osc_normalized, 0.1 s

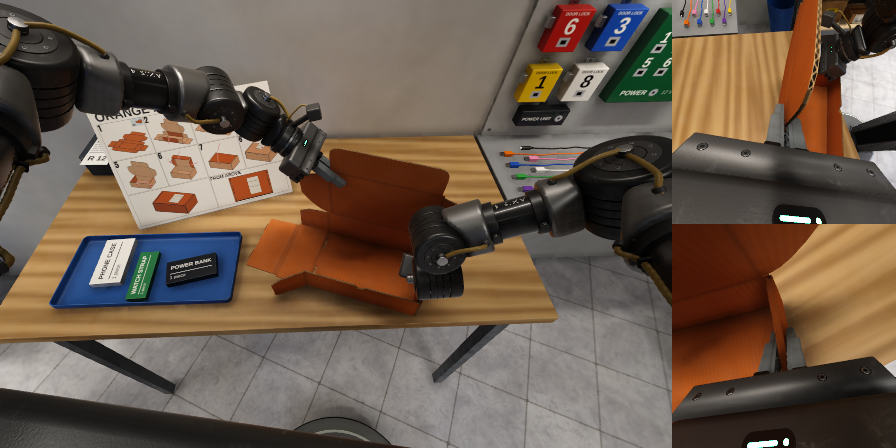R 512 -145 50, 56 -10 -82, -19 -98 -1, 9. L 603 60 218, -7 -77 -63, -98 18 -11, 3. Base. Head 7 53. Camera 121 9 697, 60 7 -79, 12 -99 0

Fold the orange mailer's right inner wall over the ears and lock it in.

[0.000, -0.001, -0.019, 0.000, 0.000, 0.000, 0.99, 0.000, 0.000, 0.000, 0.000, 0.000, 0.000, 1.00, 0.000, 0.000, 0.000, 0.000, 0.000]
